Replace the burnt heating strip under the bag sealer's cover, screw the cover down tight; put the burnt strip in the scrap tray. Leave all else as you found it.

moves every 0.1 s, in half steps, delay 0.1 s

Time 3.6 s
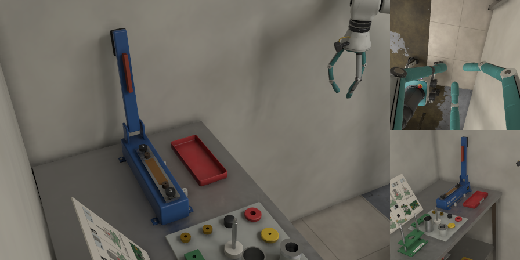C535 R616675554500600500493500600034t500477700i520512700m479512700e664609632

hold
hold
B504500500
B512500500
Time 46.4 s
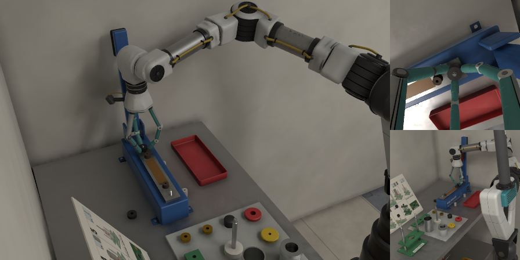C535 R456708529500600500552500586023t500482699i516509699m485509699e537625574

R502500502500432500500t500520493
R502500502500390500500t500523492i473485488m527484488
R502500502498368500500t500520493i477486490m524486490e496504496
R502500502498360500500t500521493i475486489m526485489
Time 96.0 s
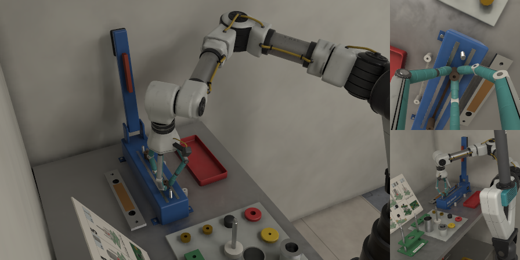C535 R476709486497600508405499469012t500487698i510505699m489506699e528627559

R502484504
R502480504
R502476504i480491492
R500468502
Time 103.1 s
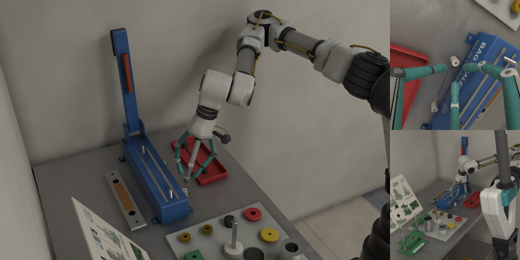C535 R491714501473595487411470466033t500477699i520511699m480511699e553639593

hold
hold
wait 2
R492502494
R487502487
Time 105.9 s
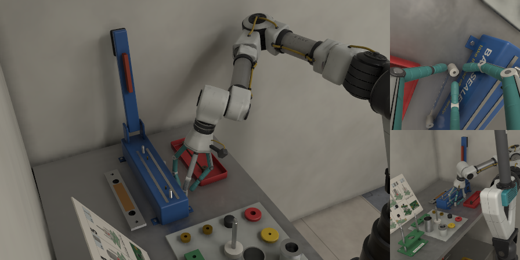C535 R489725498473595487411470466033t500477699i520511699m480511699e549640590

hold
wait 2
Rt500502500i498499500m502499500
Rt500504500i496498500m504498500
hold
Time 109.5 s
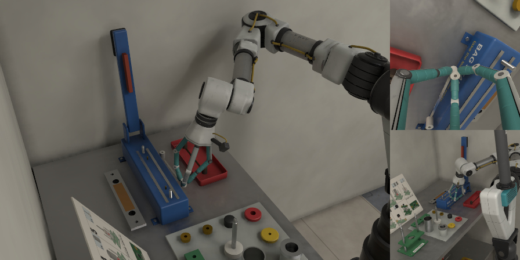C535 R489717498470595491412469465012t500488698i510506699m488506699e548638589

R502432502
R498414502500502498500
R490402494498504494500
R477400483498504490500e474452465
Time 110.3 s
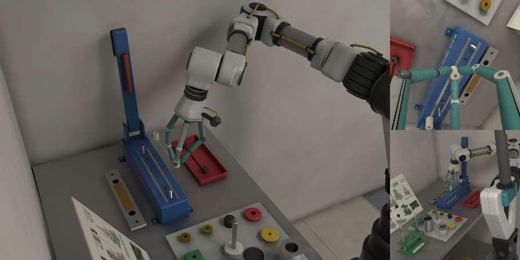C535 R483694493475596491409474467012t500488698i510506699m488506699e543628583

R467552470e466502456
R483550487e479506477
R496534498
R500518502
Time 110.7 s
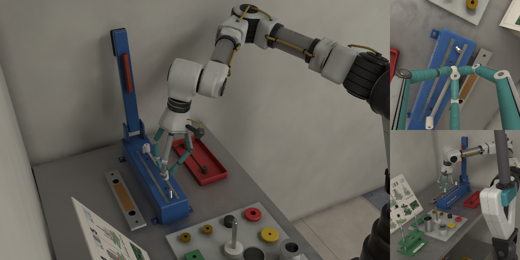C535 R476700486480598491407478470012t500488698i510506699m488506699e537627574

hold
hold
hold
hold
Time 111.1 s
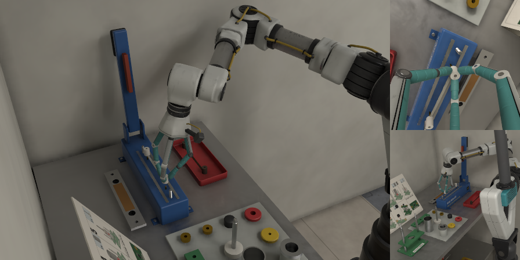C535 R476702486479597491407477470012t500488698i510506699m488506699e537628574

R500506504
R500510506t500511496i482493493
R500514506
R500514504498500500500
R502514502
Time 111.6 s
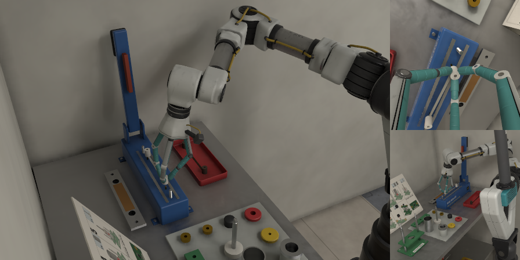C535 R476704487479597491407477470012t500488698i509506699m488506699e537628575

R502514502
hold
hold
hold
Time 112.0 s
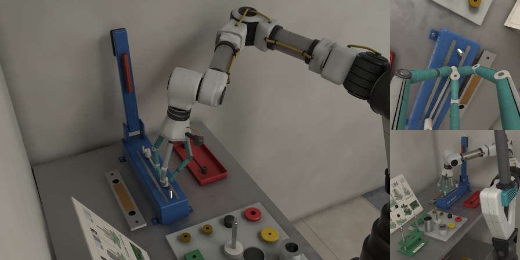C535 R476705486479597490407477470012t500488698i510506699m488506699e537629575

Rm520491492
hold
hold
R498498502498500500500
R496494502496500500500
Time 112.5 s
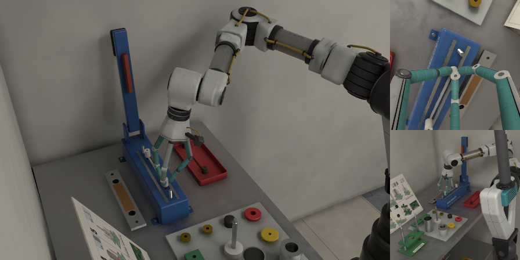C535 R476706486479597490407477470012t500488698i510506699m488507699e537629575

R496492502494500498500
R496492502
R498500502496500498500
R498508502
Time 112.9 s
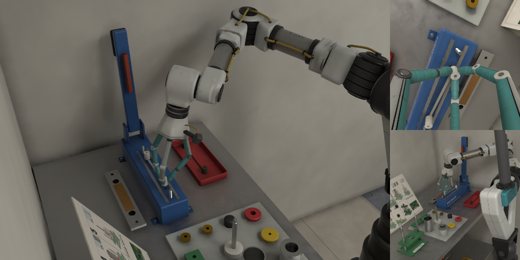C535 R475704486480597488407478471012t500488698i509507699m488507699e537629575

R500510502
hold
R502504502
hold
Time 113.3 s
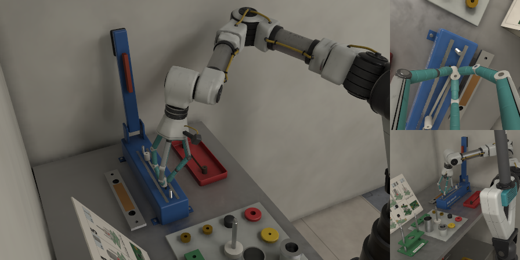C535 R475705486481597487407478471012t500488698i509507699m488507699e537630575

Rt499510497i483492493m521491491
hold
hold
R504502504502498502500
R506504504504496504500
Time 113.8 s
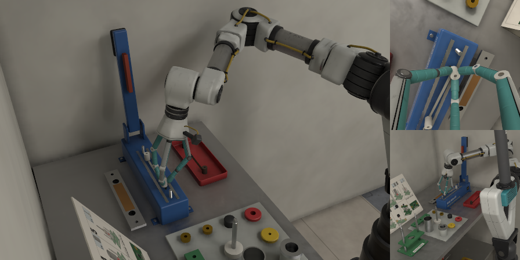C535 R475705486481597487407478471012t500488698i509507699m488507699e537630576

R508504502506496506500
R506506502506496504500
R504508500506498504500
R504512500
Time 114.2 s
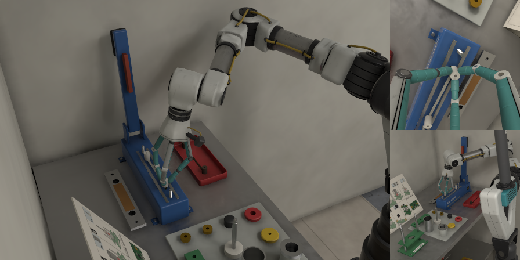C535 R476706486478597489408476468012t500488698i510507699m488507699e537630575

R504514500504500502500
R502516502506500502500
R502518500506500504500
R502516500
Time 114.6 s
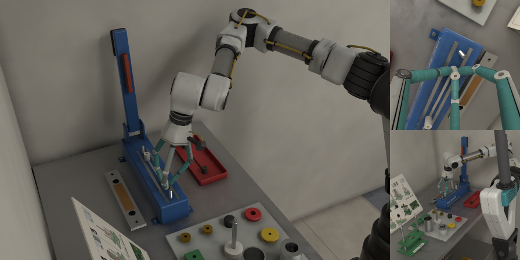C535 R476708486477597492409476467012t500488698i510507699m488507699e536630574

R502510502502500502500
hold
hold
hold
Rt499507498i487493495m516493493
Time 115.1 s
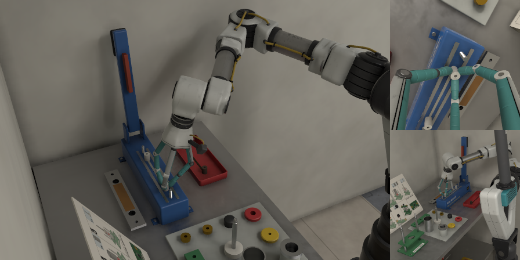C535 R476709486476597494409475467013t500488698i510507699m488507699e536631574

Rt500502499i496498498m506497498
Rt500499500i501500500m499500500
Rt500499500i501501500m499501500
Rt500498500i501501500m499501500
Rt500497500i502501500m499501500
Rt500494500i506503500m495503500
Rt500493500i507503500m495503500
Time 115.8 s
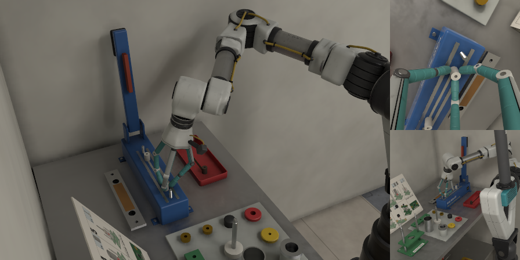C535 R476710486476597494409475467019t500484698i513508699m486508699e536631574

Rt500495501m496502500
Rt500497501
R500500502500500498500i501501501
R498494502502500490500m499500500
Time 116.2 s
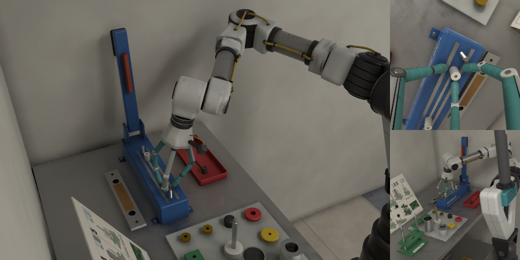C535 R476710486476597494409475467031t500478699i519511699m481511699e536631574

R496486502505500482500
R494476500507500476500
R494470500507500474500
R496458500507500472500e475466447
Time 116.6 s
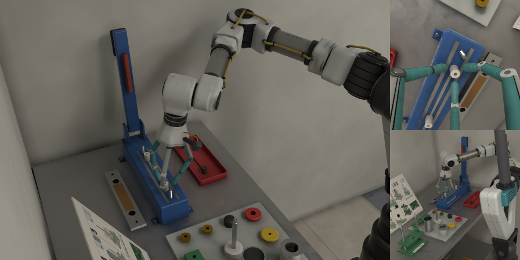C535 R476707486486599497407485466032t500478699i519512700m480511699e534629570

R496450500505500472500e479464445
R498458500505500480500
hold
hold
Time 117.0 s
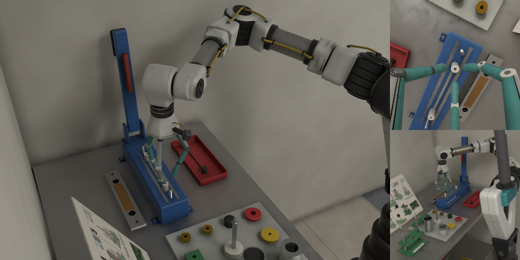C535 R476700486499600500406499466032t500478699i519512700m480511699e531624563

hold
hold
hold
R482494505t500494500i505502499m495503500
R460488508500498500500t500488500i510505499m490506500
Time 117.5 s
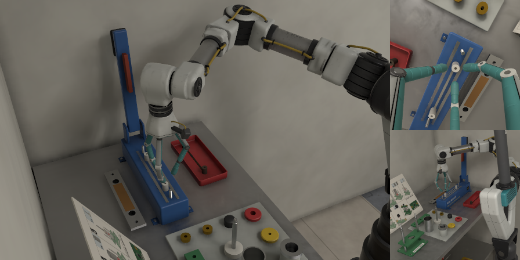C535 R476700486500600500406500466033t500478699i520512700m480511699e530623562

R429490511498496500500t500484500i514508500m486508500
R407500514498494500500t500483500i515509500m485509500
R389508517500494500500
R379514518500494500500i506503500e466508412
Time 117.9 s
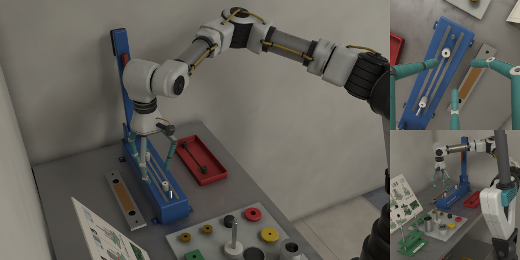C535 R464698488501600500407501464071t500457699i536521699m464521699e528623558

R385532518500494502500
R399552517500492502500
R427574514
R456584508500492502500
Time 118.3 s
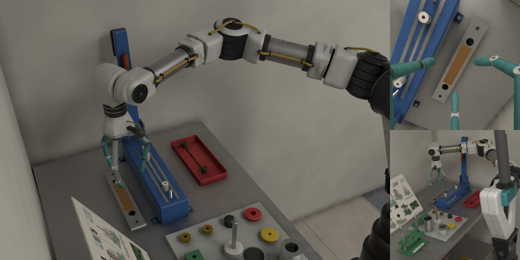C535 R446704490501600500408501460078t500455699i539522699m461523699e523626545

R480578505
R494564504500494502500
R498542504
R500522502500498502500
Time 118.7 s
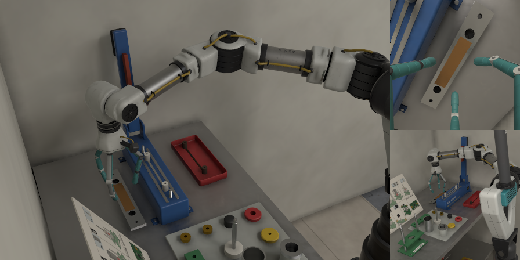C535 R442716491501600500410501457078t500455699i539522699m461523699e520633539

hold
hold
hold
R502514502
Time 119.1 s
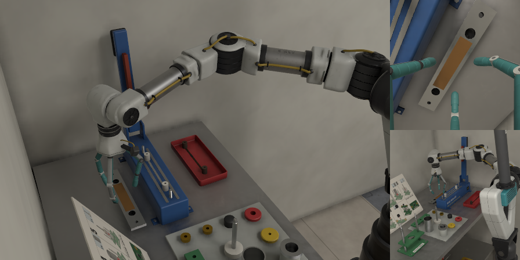C535 R442717491500600500410500457078t500455699i539522699m461523699e520634540

R502526504
R502536504e497510488
R502540502
R502538502
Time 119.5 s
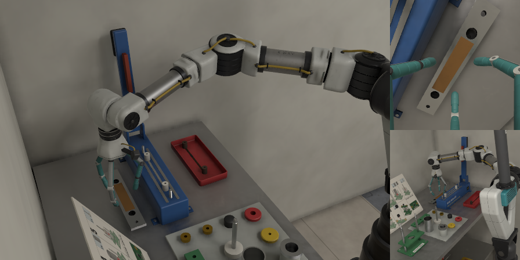C535 R442721491500600500410500457078t500455699i539522699m461523699e520636540

R502532502
R502522502
hold
hold
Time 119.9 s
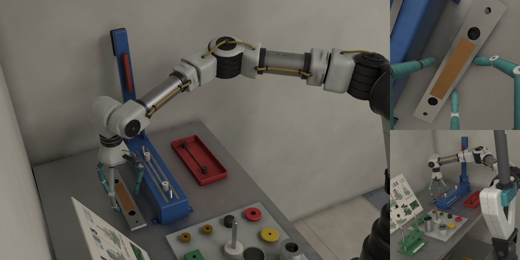C535 R442726491500600500410500457078t500455699i539522699m461523699e520637539

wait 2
Rt500503500i498499500m502499500
Rt500505500i496498500m504498500
Rt500505500i496498500
Rt500505500i496498500m504498500
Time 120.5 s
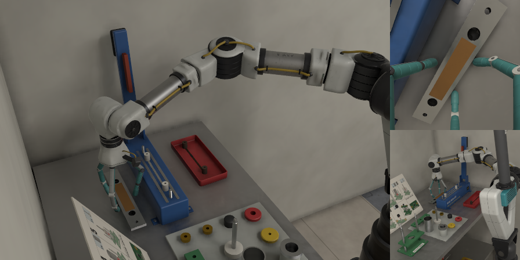C535 R442726491500600500410500457072t500458699i537521699m463521699e520638539

Rt500505500i496498500m504498500
Rt500505500i496498500m504498500
Rt500505500i496498500m504498500
Rt500500501i496497500m504497500
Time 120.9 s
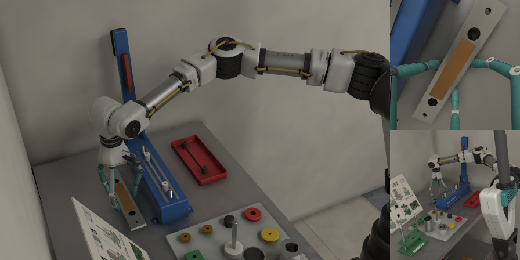C535 R442726491500600500410500457061t500464699i532519699m468519699e520638539

Rt500499500i496497500m504497500
Ri501500500m504497500
Rm504497500
Rm504497500
Rm504497500
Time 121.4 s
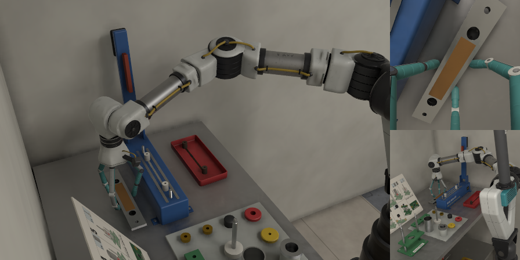C535 R442726491500600500410500457059t500462700i532518699m472517700e520638539

Rm504497500
Rm504496500
Rm500498500
Rt500505499i495497499m505496498
Rt500510498i489493498m510493497
Rt500511498i488493497m512491496
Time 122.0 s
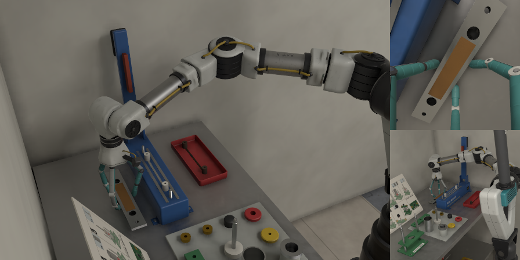C535 R442726491500600500410500457055t500463699i529517699m475516699e520638539

Rt500512498i491494498
Rt500512498i496494499m507490498
Rt500511498i498494499
Rm505490498
hold
Ri499493499m504489497
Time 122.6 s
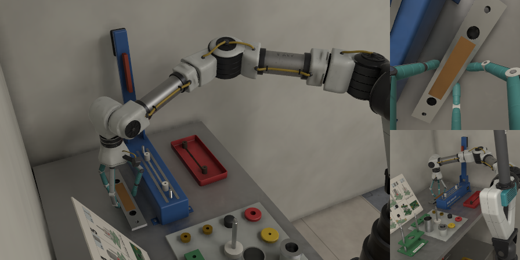C535 R442726491500600500410500457047t500463699i523515698m480515699e520638539

R502496502
R502488502m503488498
R502478502
R502466504
R502462504i500494500m503489498
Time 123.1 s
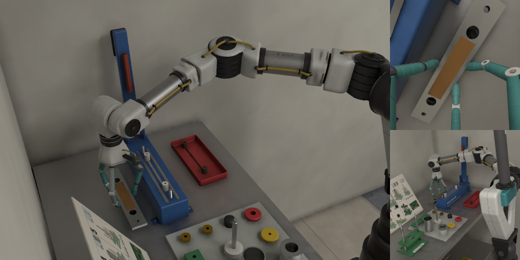C535 R442725491500600500410500457048t500462699i524515698m479514699e520637539

R502460504
R502466502
Ri500493499
hold
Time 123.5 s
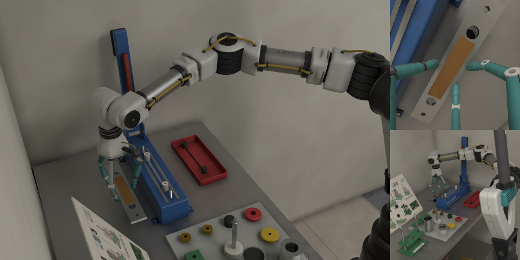C535 R442719491500600500410500457048t500462699i524515699m479514699e520635540

hold
hold
R502482502
R502464502
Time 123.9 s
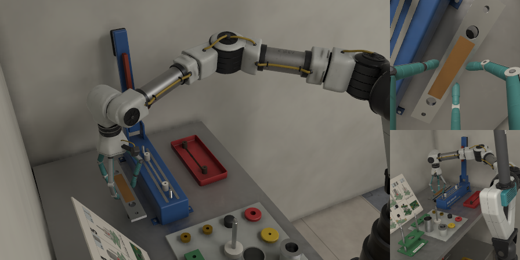C535 R442717491500600500410500457048t500462699i524514699m479514699e520634540

R502440504e501470488
R504426504
R517418511
R533422520
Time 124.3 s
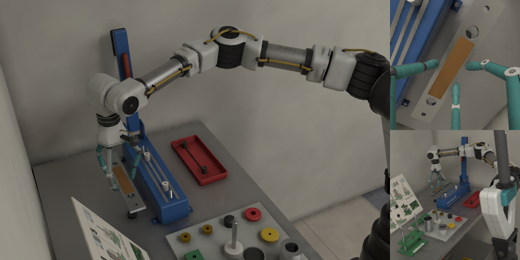C535 R442708491500600500410500457048t500462699i524514699m479514699e521630540

R554438533
R570458539e528474575
R582478546498502498500
R586494546
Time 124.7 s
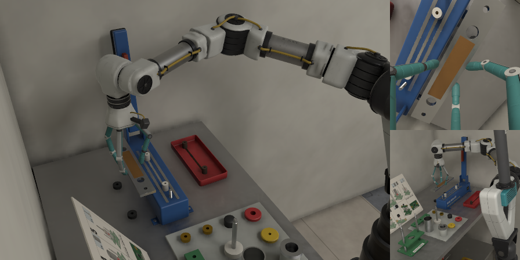C535 R451698495500600500410500457048t500462699i524514699m479514699e525625550

R578510542
R566524535
R543534522
R523538513
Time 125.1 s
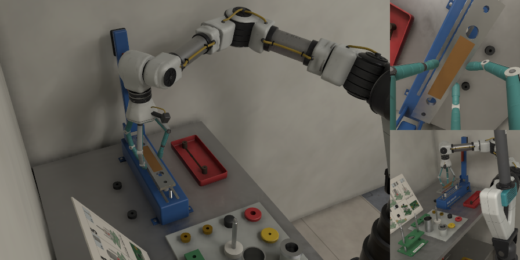C535 R463700501500600499409500458048t500462699i524514699m479514699e531626565

R510528506
hold
hold
hold
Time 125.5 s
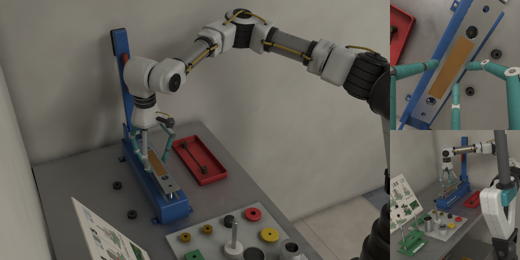C535 R465704502501600499409500458048t500462699i524514699m479514699e532628567

R500506502
R500512500
R500516500500502500500
R502516502
R502516504
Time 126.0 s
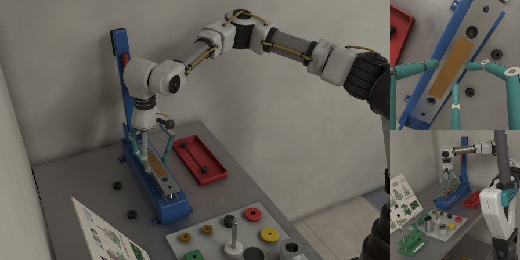C535 R465705502501600499409500458048t500462699i524514699m479514699e532628567

R502516504e496500494
R502512502e494496490
hold
hold
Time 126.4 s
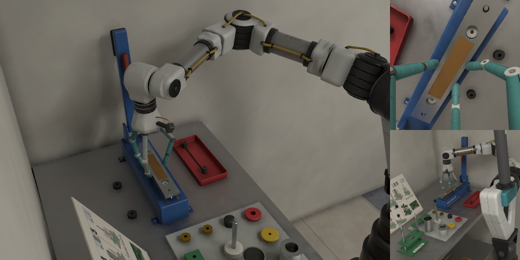C535 R465708502501600499409501458048t500462699i524514698m479514699e532629567

hold
hold
R500508504
R502516504
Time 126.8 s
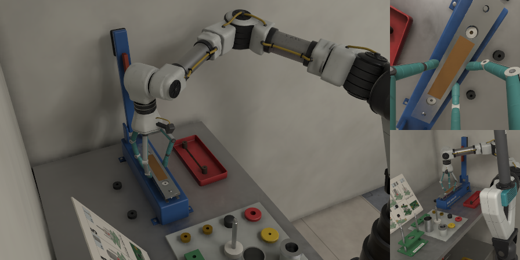C535 R465708502501600499409500458048t500462699i524514698m479514699e532628567

R502522504
R502524504
Rt500513498i501494499
R500508502
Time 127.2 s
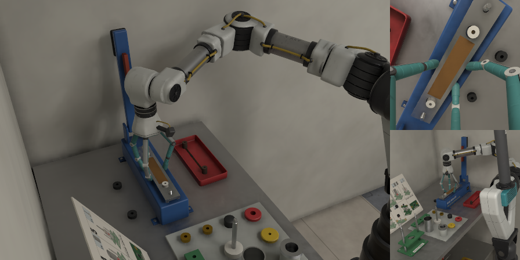C535 R465711502501600499409500458048t500462699i524514698m479514699e532630567

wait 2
R502504502t500510499i500495500m502493499
R502504502t500503500i500499500m501498500
Rt500499500i501500500m499500500
Rt500499500i501501500m499501500
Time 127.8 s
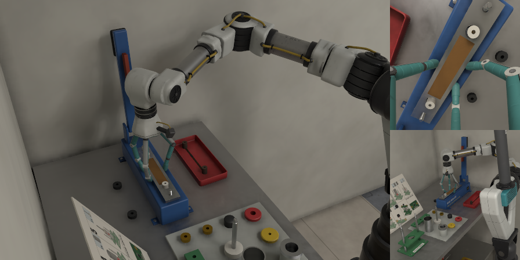C535 R465712502501600499409500458049t500461699i525514699m480514699e531630567

Rt500498500i502501500m498501500
Rt500498500i503501500m497501500
Rt500494500i507504500m492504500
Rt500489500i512507501m480509501
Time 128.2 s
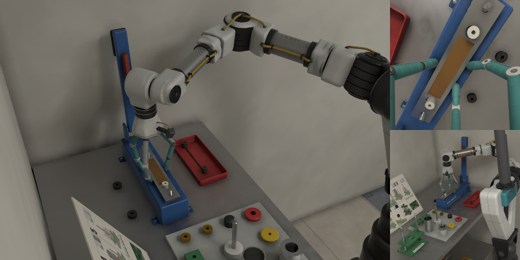C535 R465712502501600499409500458053t500459699i527515699m478515698e531630567

Rt500488500m478510501
Rt500492500i507504501m480509501
R500502504t500501500i504502500m486507500
R500494504t500505500i503502500
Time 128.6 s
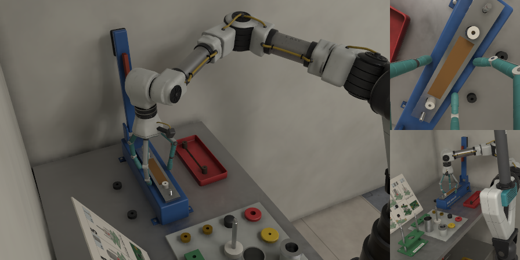C535 R465712502501600499409500458085t500446699i538522699m457524699e531630567

R500484504500500500500t500507500i503502500m496502500
R500468502t500505500i501501500m504498501
R502456502i499500500m508496501
R502450502i499499500m508496501
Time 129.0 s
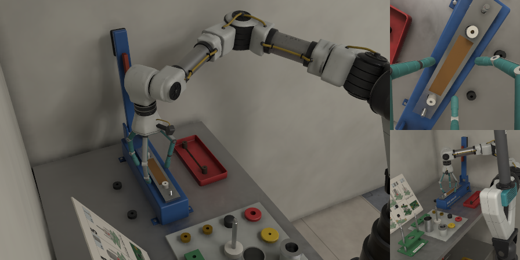C535 R465708502501600499409500458085t500454699i541524699m453526699e532629567

R502452502i499499500m505497500
R502466502502500500500
hold
Rm501500500
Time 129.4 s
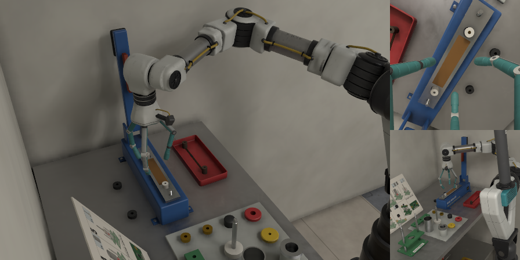C535 R465701502500600500409500458079t500454699i540523699m460523700e532627567

hold
hold
R488496505500498500500t500506500i495497500m505497500e495490488
R474492509500494500500t500511500i490494500m509494500
R451496512498474500500t500512500i490494500m510494500
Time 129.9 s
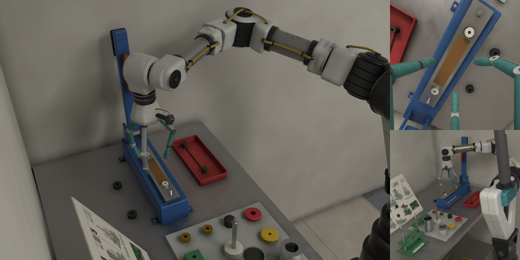C535 R464701502500600500409501458077t500456699i539522699m461522700e532627566

R433506515498452500500t500512500i490494500m511494500
R413518518500436502500t500502500i497499500m503499500
R401526519500428502500t500506499i491495498m509495498
R401542519500426502500t500504500i497498500m503498500e462524414
